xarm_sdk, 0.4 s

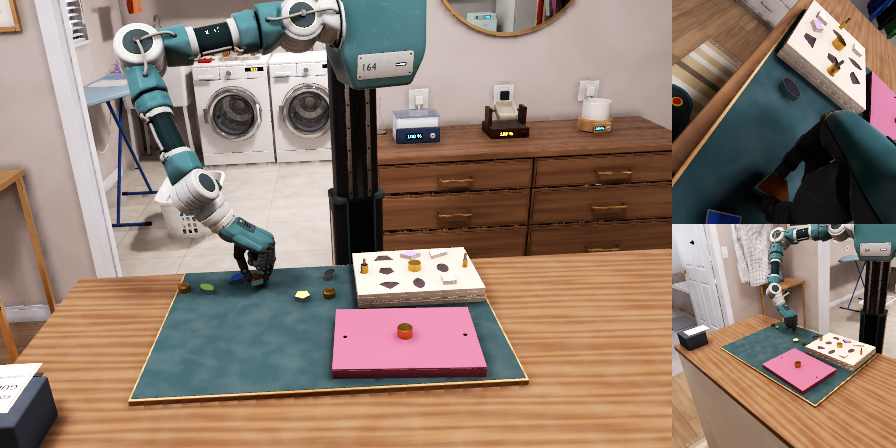R 297 -339 919, 0 0 -100, 25 97 0, 10, tips 15 27 124, 16 60 126, 7 44 64, -10 41 57, -22 41 52. Base. Camera 1405 -462 1495, -89 24 -39, 27 96 -4
arm.set_servo_cartesian([296.7, -338.7, 918.9, 179.9, -0.2, 165.2])
arm.set_gripper_position(91)
arm.move_thumb(15.4, 26.7, 124.3)
arm.move_index(15.6, 59.8, 125.5)
arm.move_middle(6.9, 44.3, 63.8)
arm.move_ring(-9.6, 41.3, 56.9)
arm.move_little(-21.6, 41.1, 51.7)
base.move(0.0, 0.0, 0.0)

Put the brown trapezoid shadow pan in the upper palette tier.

arm.set_servo_cartesian([296.6, -338.7, 923.0, 179.9, -0.2, 165.3])
arm.set_gripper_position(0)
arm.move_thumb(17.0, 36.7, 122.3)
arm.move_index(16.9, 49.8, 122.5)
arm.move_middle(6.9, 44.1, 63.7)
arm.move_ring(-10.6, 42.5, 55.8)
arm.move_little(-21.2, 41.1, 51.7)
base.move(-0.2, -0.1, 0.0)
